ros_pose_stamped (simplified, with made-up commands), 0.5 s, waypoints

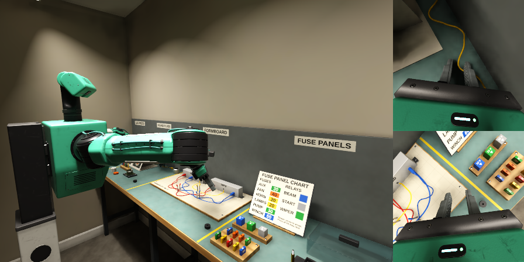R 533 -407 167, 42 -33 -84, -62 -78 -1, 31. L 808 488 17, 40 53 -74, 80 -60 0, 25. Base. Camera -134 -1051 563, 66 74 -13, 74 -67 -3
right_pose: {position: {x: 0.5334, y: -0.4068, z: 0.1671}, orientation: {x: 0.906, y: -0.318, z: 0.264, w: 0.088}}
right_gripper: {position: 0.0308}
left_pose: {position: {x: 0.8084, y: 0.4882, z: 0.0169}, orientation: {x: -0.835, y: -0.417, z: -0.321, w: 0.159}}
left_gripper: {position: 0.0248}
base: {forward: 0.0000, left: 0.0000, turn_left: 0.000}

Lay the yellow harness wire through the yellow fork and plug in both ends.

right_pose: {position: {x: 0.5336, y: -0.4069, z: 0.1668}, orientation: {x: 0.906, y: -0.318, z: 0.264, w: 0.089}}
left_pose: {position: {x: 0.8098, y: 0.4890, z: 0.0155}, orientation: {x: -0.835, y: -0.417, z: -0.321, w: 0.159}}
